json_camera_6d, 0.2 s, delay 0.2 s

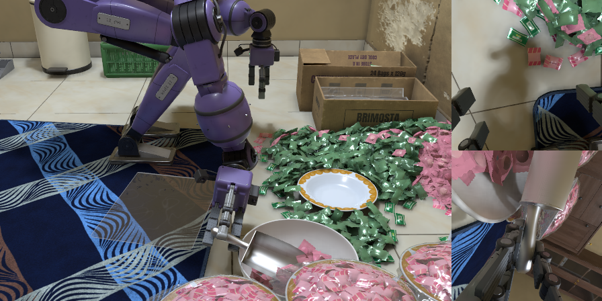R -7 177 961, -16 65 -74, 12 -74 -67, 19. L 122 -209 1637, 0 88 47, 0 47 -88, 128. Camera 745, 0 -88 -47
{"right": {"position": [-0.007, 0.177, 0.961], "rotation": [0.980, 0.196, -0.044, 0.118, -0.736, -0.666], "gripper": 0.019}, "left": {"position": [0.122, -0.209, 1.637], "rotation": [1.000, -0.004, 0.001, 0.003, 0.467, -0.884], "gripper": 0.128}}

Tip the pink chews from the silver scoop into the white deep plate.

{"right": {"position": [-0.008, 0.173, 0.965], "rotation": [0.985, 0.171, 0.014, 0.139, -0.749, -0.648], "gripper": 0.000}, "left": {"position": [0.122, -0.209, 1.637], "rotation": [1.000, -0.004, 0.001, 0.003, 0.467, -0.884], "gripper": 0.128}}
